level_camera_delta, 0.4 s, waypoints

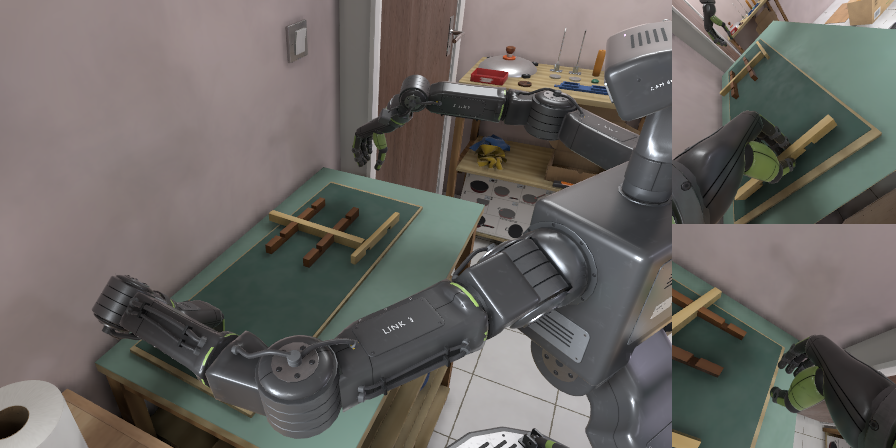R 79 585 1153, 0 100 -2, -82 1 57, 30, tips 16 25 124, 21 70 125, 4 70 125, -12 70 122, -27 72 110. L -228 673 598, 0 100 -1, -57 -1 -82, 7, tips 16 -33 124, 21 -56 126, 4 -55 125, -13 -53 122, -28 -52 109. Base. Camera 703, -1 56 83, 100 1 0

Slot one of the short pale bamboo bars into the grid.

R500500500t500500500i500501500m500500500r500500500l500500500 L501474504500500500493t501487496i500507497m500502499r501502499l500500500 B500500500
